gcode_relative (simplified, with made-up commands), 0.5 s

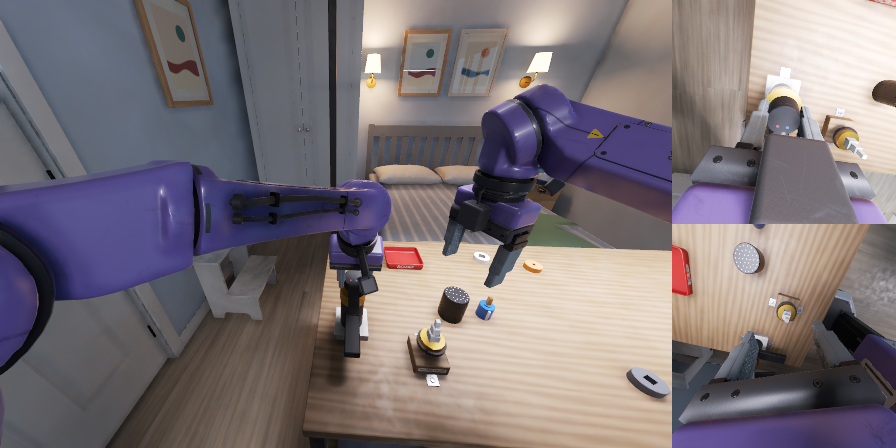R 450 -204 260, 0 0 -100, -90 -45 0, 74. L 502 -11 158, 26 0 -97, 0 -100 0, 41. Base. Camera 140 5 503, 87 5 -50, 6 -100 0

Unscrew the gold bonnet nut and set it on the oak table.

T2 G91 G1 X2.9 Y3.8 Z39.4 A0.0 B14.5 C0.1 S30.9
